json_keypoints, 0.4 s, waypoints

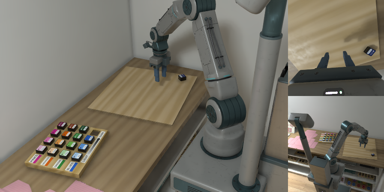R 478 -275 87, 0 0 -100, -12 -99 0, 46. Base. Camera -219 945 877, 46 -70 -54, -85 -52 -5
{"arm": {"points": [477.3, -274.4, 206.8, 481.4, -242.0, 86.6, 473.8, -307.6, 86.9]}, "base": [0.0, 0.0, 0.000]}

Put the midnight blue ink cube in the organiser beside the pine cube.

{"arm": {"points": [437.8, -402.4, 184.8, 456.7, -375.7, 64.7, 419.5, -430.3, 64.8]}}
